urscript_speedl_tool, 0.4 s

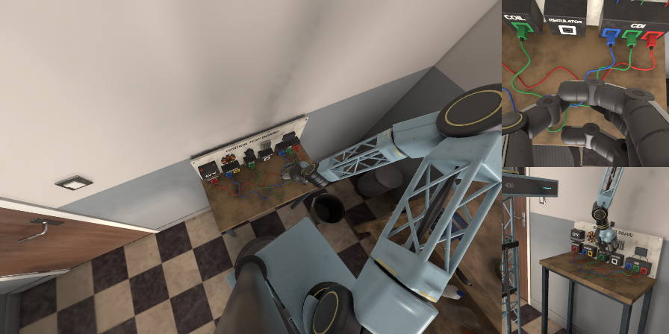R 222 964 401, -19 88 43, 91 0 42, 25, tips 0 -33 176, 30 -19 147, 0 15 178, -30 -18 148. Base. Head 56 66. Camera 1132, 0 91 41, 100 0 0

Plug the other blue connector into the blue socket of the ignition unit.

speedl(in_tool([0.031, 0.037, 0.063, 0.00, 0.11, 0.00]), a=5)
rq_move(215)
set_thumb([0.000, 0.000, 0.000])
set_index([0.000, 0.000, 0.000])
set_middle([0.000, 0.000, 0.000])
set_ring([0.000, 0.000, 0.000])
set_base([0.000, 0.000, 0.000])
set_head([0.00, 0.00])
